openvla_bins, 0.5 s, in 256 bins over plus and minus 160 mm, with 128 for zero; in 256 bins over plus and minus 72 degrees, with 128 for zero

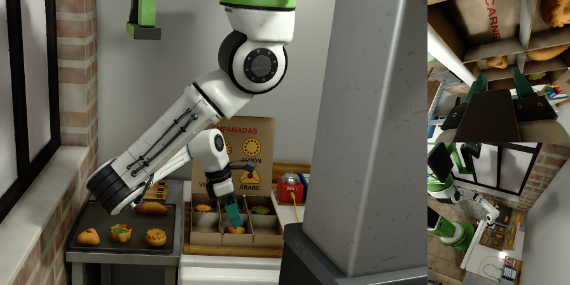R 60 202 1319, 34 88 34, -5 -34 94, 60. Base. Camera 696, 7 -94 -33

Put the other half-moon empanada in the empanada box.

61 91 159 151 112 168 153 128 128 128
